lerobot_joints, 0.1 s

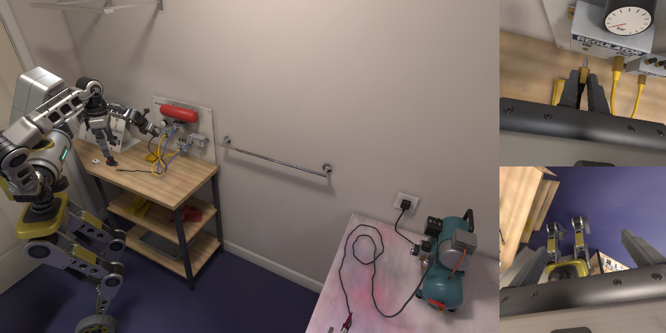R joints -15 145 50 89 145 -106 40, 342 -214 1258, 0 0 -100, 0 -100 0, 110. L joints 96 78 -100 113 -125 80 -96, 459 443 938, 40 39 -83, 70 -71 0, 16. Torso joints 376. Base. Camera 580 -1217 1784, 22 79 -57, 96 -28 -1
{"right_j1.pos": -14.6, "right_j2.pos": 145.0, "right_j3.pos": 49.9, "right_j4.pos": 89.0, "right_j5.pos": 145.1, "right_j6.pos": -106.0, "right_j7.pos": 40.0, "right_grip.pos": 100, "left_j1.pos": 95.5, "left_j2.pos": 78.2, "left_j3.pos": -100.0, "left_j4.pos": 113.5, "left_j5.pos": -124.9, "left_j6.pos": 80.4, "left_j7.pos": -95.8, "left_grip.pos": 14, "t1.pos": 375.9, "forward.pos": 0.0, "left.pos": 0.0, "turn_left.pos": 0.0}

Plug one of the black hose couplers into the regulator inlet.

{"right_j1.pos": -14.6, "right_j2.pos": 145.0, "right_j3.pos": 49.9, "right_j4.pos": 89.0, "right_j5.pos": 145.1, "right_j6.pos": -106.0, "right_j7.pos": 40.0, "right_grip.pos": 100, "left_j1.pos": 95.6, "left_j2.pos": 78.5, "left_j3.pos": -99.7, "left_j4.pos": 112.2, "left_j5.pos": -123.9, "left_j6.pos": 80.0, "left_j7.pos": -97.5, "left_grip.pos": 0, "t1.pos": 375.9, "forward.pos": 0.0, "left.pos": 0.0, "turn_left.pos": 0.0}
